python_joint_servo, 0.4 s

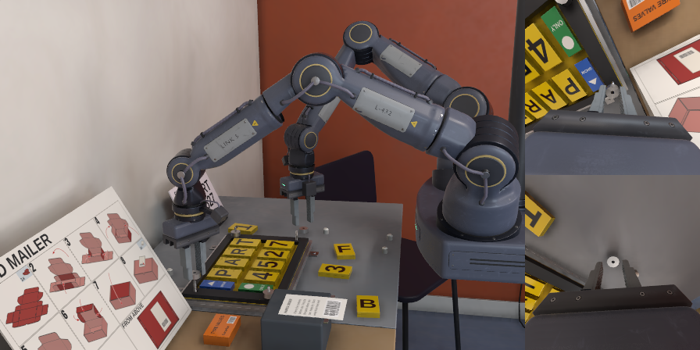R joints 13 55 21 101 -60 44 -82, 470 -161 840, -1 0 -100, -74 -67 0, 35. L joints -6 66 -26 58 4 57 140, 629 252 870, 0 0 -100, 54 84 0, 24. Torso joints 574. Base. Camera 202 1341 1413, 23 -93 -28, -97 -23 -4
right.servo_j([0.231, 0.954, 0.367, 1.759, -1.040, 0.775, -1.432])
right.gripper.move(0.035)
left.servo_j([-0.101, 1.150, -0.451, 1.011, 0.072, 0.988, 2.448])
left.gripper.move(0.024)
torso.move(0.574)
base.move(0.000, 0.000, 0.000)

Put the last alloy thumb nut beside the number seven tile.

right.servo_j([0.231, 0.973, 0.364, 1.759, -1.068, 0.762, -1.480])
left.gripper.move(0.000)
